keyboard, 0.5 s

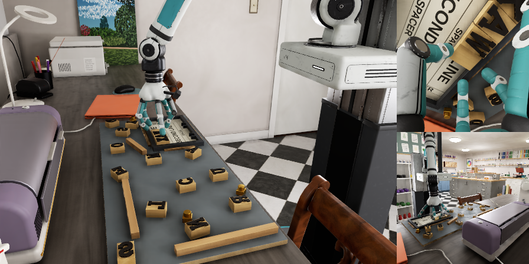R -140 382 1020, 1 100 -4, -100 1 1, 53, tips 0 -34 147, 103 -34 138, 23 30 147, -19 27 146, -105 -34 135. Base. Camera 436, 0 37 93, 100 -1 0

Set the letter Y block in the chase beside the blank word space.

> a69 r7 w43 i2 q8 x2 index 8 -2 -8 middle -4 -4 -1 little -7 -2 -5
